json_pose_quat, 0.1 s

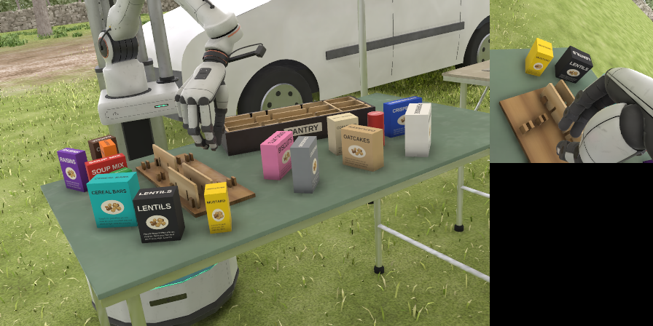R 752 200 120, 2 -4 -100, 74 -68 4, 14, tips 21 49 177, 34 84 178, 9 84 178, -14 57 94, -31 56 85. Base. Camera 1948 50 491, -92 17 -34, 23 97 -12
{"arm": {"position": [0.752, 0.200, 0.120], "rotation": [0.021, 0.916, 0.402, 0.003], "gripper": 0.014, "thumb": [0.021, 0.049, 0.177], "index": [0.034, 0.084, 0.178], "middle": [0.009, 0.084, 0.178], "ring": [-0.014, 0.057, 0.094], "little": [-0.031, 0.056, 0.085]}, "base": [0.000, 0.000, 0.000]}

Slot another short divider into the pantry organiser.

{"arm": {"position": [0.780, 0.155, 0.116], "rotation": [0.030, 0.957, 0.287, 0.001], "index": [0.034, 0.083, 0.178], "ring": [-0.014, 0.057, 0.093], "little": [-0.030, 0.056, 0.085]}}
